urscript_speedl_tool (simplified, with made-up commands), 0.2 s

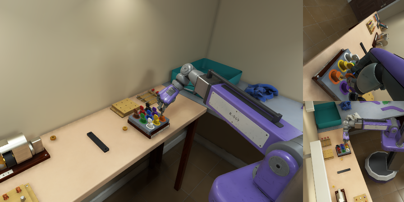R 104 577 833, -23 94 25, -65 4 -76, 0, tips 15 40 122, 24 55 121, 6 54 123, -8 28 64, -17 31 56. Base. Camera 684, 4 54 84, 100 -8 0

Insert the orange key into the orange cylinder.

speedl(in_tool([0.006, 0.000, 0.021, 0.00, 0.00, 0.00]), a=5)
rq_move(255)
set_thumb([0.000, 0.000, 0.000])
set_index([0.000, 0.000, 0.000])
set_middle([0.000, 0.000, 0.000])
set_ring([0.000, 0.000, 0.000])
set_little([0.000, 0.000, 0.000])
set_base([0.000, 0.000, 0.00])
